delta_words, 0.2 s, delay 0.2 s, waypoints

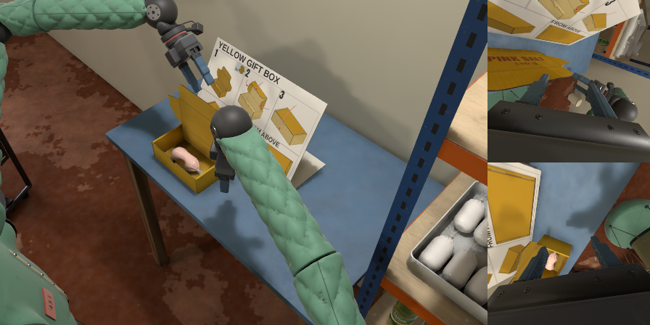R -48 880 751, -7 98 20, -21 18 -96, 78. L -116 762 959, 49 71 -51, 49 -71 -51, 71. Base. Camera 1042, -1 75 67, 100 1 0

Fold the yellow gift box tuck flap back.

R right 8 up 11 away 20 tipaway 4 ccw 17 tipleft 1 open 5 L left 10 down 9 near 11 tipaway 0 B500500500
